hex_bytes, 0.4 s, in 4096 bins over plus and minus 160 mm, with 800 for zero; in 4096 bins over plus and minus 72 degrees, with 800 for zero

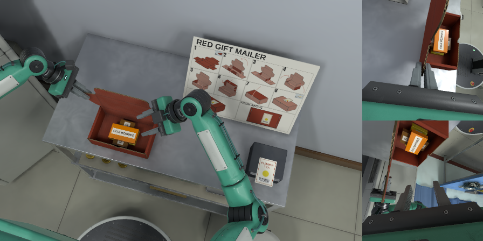R -111 1046 370, -76 64 -7, 28 23 -93, 45. L -318 1108 503, 58 80 -16, -25 -1 -97, 7. Base. Camera 1263, 1 94 35, 100 -1 0

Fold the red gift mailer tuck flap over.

88574D55196F67C9FD962800800800800800800EC2800800800
